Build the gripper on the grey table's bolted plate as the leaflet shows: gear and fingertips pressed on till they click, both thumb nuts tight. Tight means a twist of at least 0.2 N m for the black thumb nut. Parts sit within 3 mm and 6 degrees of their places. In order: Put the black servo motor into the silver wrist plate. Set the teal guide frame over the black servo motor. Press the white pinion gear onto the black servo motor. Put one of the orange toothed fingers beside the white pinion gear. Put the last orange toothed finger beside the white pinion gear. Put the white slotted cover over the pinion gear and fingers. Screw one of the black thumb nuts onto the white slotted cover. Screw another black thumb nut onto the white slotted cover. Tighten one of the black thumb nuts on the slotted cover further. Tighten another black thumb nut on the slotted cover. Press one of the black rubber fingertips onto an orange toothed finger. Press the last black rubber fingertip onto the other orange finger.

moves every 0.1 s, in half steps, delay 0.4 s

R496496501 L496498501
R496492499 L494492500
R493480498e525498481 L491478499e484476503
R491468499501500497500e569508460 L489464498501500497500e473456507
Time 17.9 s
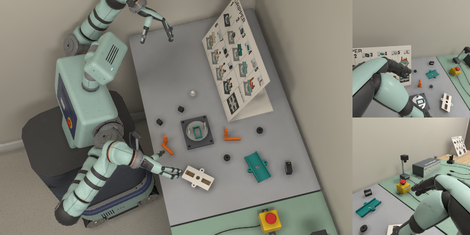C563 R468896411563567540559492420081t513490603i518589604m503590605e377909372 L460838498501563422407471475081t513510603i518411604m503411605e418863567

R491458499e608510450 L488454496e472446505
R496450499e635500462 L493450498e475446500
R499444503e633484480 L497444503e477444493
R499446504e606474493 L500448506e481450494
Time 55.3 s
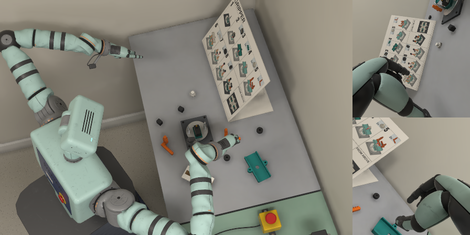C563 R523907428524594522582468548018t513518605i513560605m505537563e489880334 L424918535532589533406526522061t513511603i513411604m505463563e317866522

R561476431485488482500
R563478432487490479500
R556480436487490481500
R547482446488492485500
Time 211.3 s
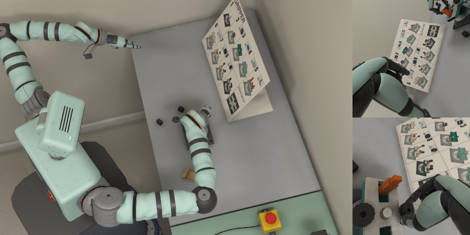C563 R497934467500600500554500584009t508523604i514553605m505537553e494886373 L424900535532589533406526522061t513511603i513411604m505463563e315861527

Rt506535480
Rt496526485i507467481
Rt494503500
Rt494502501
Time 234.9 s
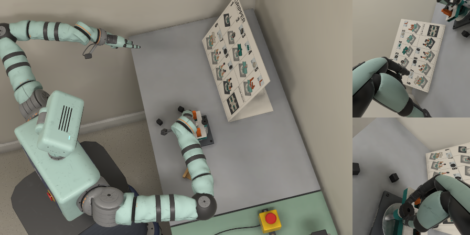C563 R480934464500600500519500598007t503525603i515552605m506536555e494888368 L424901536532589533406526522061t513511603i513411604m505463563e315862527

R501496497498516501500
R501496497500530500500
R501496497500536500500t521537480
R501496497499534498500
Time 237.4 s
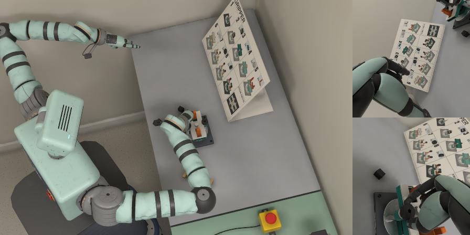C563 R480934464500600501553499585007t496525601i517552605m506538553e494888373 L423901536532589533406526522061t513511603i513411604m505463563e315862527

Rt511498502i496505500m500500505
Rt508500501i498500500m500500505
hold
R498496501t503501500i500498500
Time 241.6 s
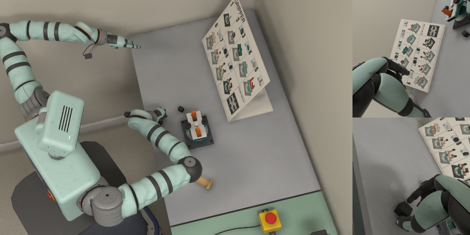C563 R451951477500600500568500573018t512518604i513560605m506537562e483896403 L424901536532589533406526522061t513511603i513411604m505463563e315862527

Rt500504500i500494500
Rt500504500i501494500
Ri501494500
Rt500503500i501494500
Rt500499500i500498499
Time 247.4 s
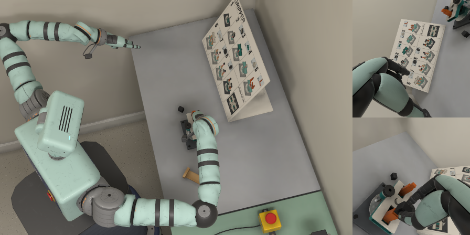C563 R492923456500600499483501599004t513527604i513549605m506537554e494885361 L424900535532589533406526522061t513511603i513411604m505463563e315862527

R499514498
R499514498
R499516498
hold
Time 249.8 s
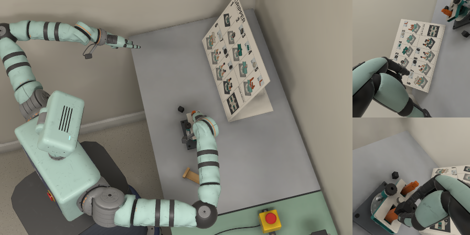C563 R491925456500600499483501599008t512524604i514552606m505538553e494886361 L424901535532589533406526522061t513511603i513411604m505463563e315861527

Rm500499505
Rm500499503
Rm500500502
Rm500500502
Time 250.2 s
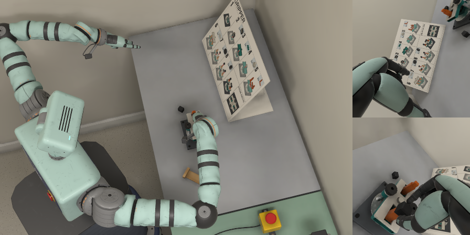C563 R491925456500600499483501599016t512519604i513559606m505537558e494886361 L424900535532589533406526522061t513511603i513411604m505463563e315861527

hold
R499494498m500501501
R499478498
R498462501500502500500t500498500i500501499
R489458517504512499500
R478464535508522497500i500501500
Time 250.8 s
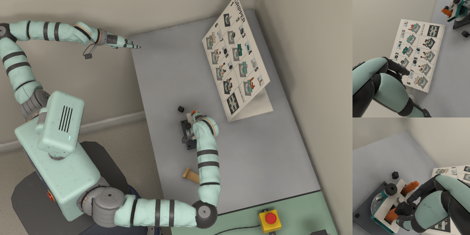C563 R491925456500600499483501599015t512520604i513559606m505536562e494886361 L424900535532589533406526522061t513511603i513411604m505463563e315861527

R470482548508528497500
R466500556506532498500
R466514560506532498500
R468524560506532498500
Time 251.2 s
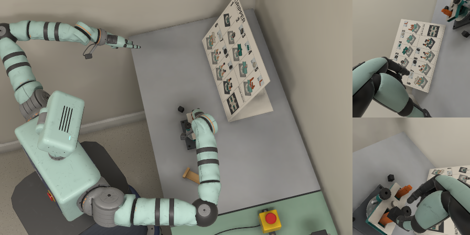C563 R490918459501600501489499599017t512518604i513560605m505537562e495882364 L424900535532589533406526522061t513511603i513411604m505463563e315861527

R467530558504534501500
R467536558503534501500
R470546555501534502500
R473552550499532503500
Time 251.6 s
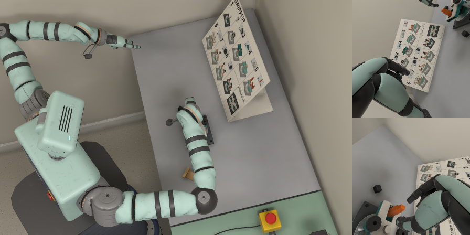C563 R484918470502600504510496599018t512518604i513560605m505537562e494882373 L424901535532589533406526522061t513511603i513411604m505463563e315862527

R478558539497530503500
R483560529497526503500
R489550517496520501500
R496538506496512501500
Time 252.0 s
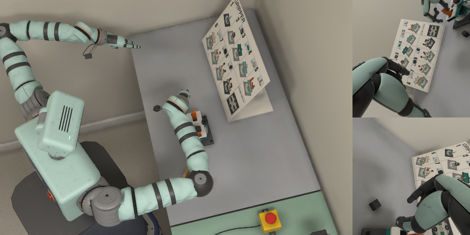C563 R477929485502600504538496592018t512518604i513560605m505537562e490887393 L424901536532589533406526522061t513511603i513411604m505463563e315861527

R498520501498506501500
hold
hold
hold
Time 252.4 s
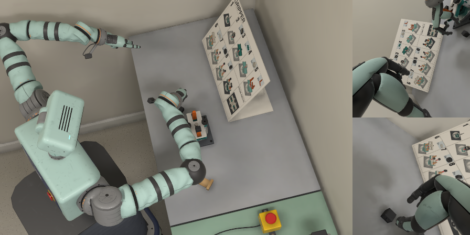C563 R474940491500600500553500585018t512518604i513560605m505537562e486892400 L424901536532589533406526522061t513511603i513411604m505463563e315861527

R501520496
R501540496502500499500
R501536496
R499526496
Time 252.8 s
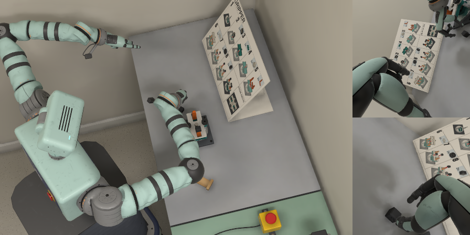C563 R473943492500600500555500583018t512518604i513560605m505537562e485894401 L424900535532589533406526522061t513511603i513411604m505463563e315861527

R499514498
hold
hold
Rt501502501i500497500
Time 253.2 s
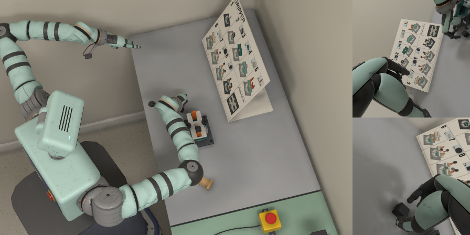C563 R474950491500600500555500583018t512518604i513560605m505537562e484898400 L424901536532589533406526522061t513511603i513411604m505463563e315861527

Rt501505501i500495500
Ri500494500
Rt500506500i500494500
Rt500506500i500494500
Rt499506500i500494500
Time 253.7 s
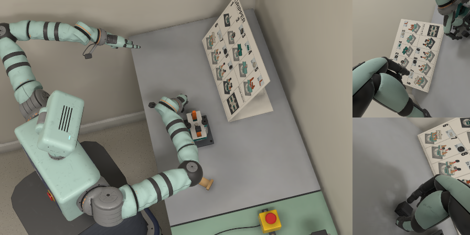C563 R474952491500600500555500583017t512519605i513559606m505537562e483899400 L424901536532589533406526522061t513511603i513411604m505463563e315861527

Rt500506500i501494500
Rt500504499i500496499
Rt501509497i501491497m500500498
Rt501514495i502487495m500500497
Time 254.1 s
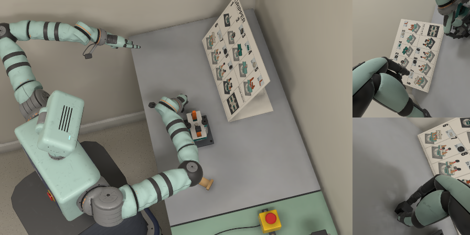C563 R474952491500600500555500583007t513525605i513552606m505537562e483899400 L424901536532589533406526522061t513511603i513411604m505463563e315861527

R499496496t502515495i503486495
R499488496t502516495i503485495m500500497
R499480498i502485494
R499470498m500500497
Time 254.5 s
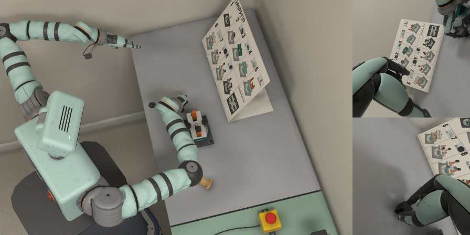C563 R474952491500600500555500583004t513527605i513550606m505537561e483899400 L424901536532589533406526522061t513511603i513411604m505463563e315861527

R499464498
R499476496
Rm500500498
hold
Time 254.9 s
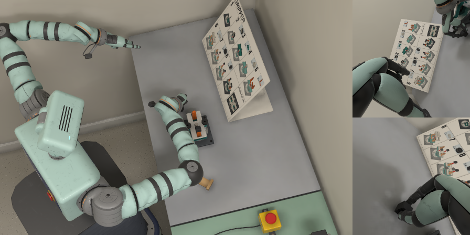C563 R474949491500600500555500583004t513527605i513550606m505537558e484898400 L424901536532589533406526522061t513511603i513411604m505463563e315861527

R499496498
R499492498m500500498
R501474496500492500500
R502454493500482500500
R506438487500474500500
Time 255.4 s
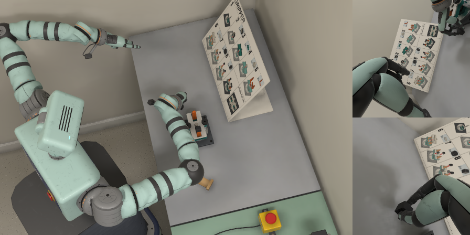C563 R473945491500600500555500583004t513527605i513550606m505537555e484896400 L424901536532589533406526522061t513511603i513411604m505463563e315861527

R512432481500468500500
R518436477501466502500
R523444473500466500500
R523452469500464500500
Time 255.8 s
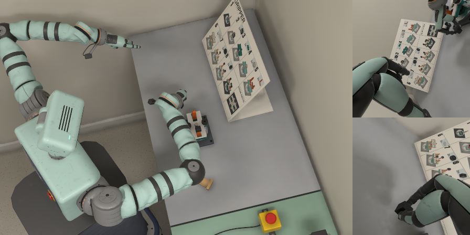C563 R474940491500600500549500587004t513527605i513550606m505537554e486893399 L424901536532589533406526522061t513511603i513411604m505463563e315861527

R525458468501464502500
R526466466500464500500
R528472465500466500500
R526480466500468500500
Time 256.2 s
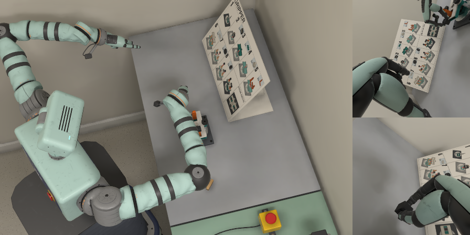C563 R478927486500600500526500597004t513527605i513550606m505537553e490886392 L424900535532589533406526522061t513511603i513411604m505463563e315861527

R523488469500472500500
R517498475500478500500
R513504483500484500500
hold
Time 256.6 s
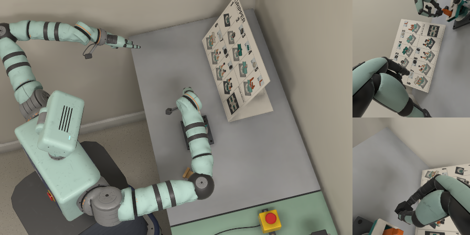C563 R483920480500600501499499600004t513527605i513550605m505537553e493884383 L424901536532589533406526522061t513511603i513411604m505463563e315861527

R501500496500498500500
hold
hold
R497500499498500501500
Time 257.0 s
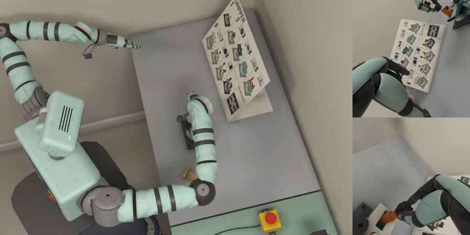C563 R488919474500600501480499598004t513527605i513550606m505537553e493886379 L424901535532589533406526522061t513511603i513411604m505463563e315861527

R497504499
R499506496
R499504496
R499504498
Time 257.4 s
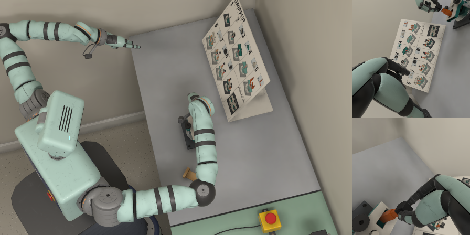C563 R488920474500600501480499598004t513527605i513550606m505537553e493886379 L424900535532589533406526522061t513511603i513411604m505463563e315861527

R499504498
R499506496
R499506496
hold
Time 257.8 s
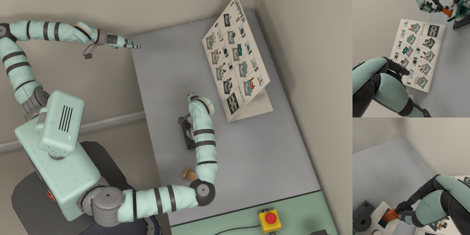C563 R488922474500600500480500598004t513527605i513550606m505537553e493887380 L424900535532589533406526522061t513511603i513411604m505463563e315861527

hold
Rt502519493i503482493m500501500
R499502498t504529487i506473487
Rt505533483i507469482
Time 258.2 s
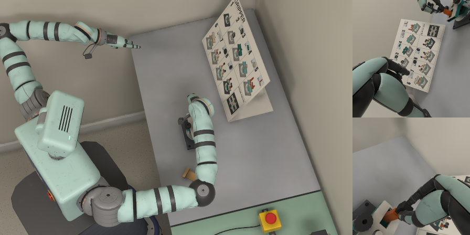C563 R487923474500600500480500598004t513527605i513550606m505537553e493888379 L424900535532589533406526522061t513511603i513411604m505463563e315861527

R501502496i507468482
R501506496m500500499
R499510498
R499512498
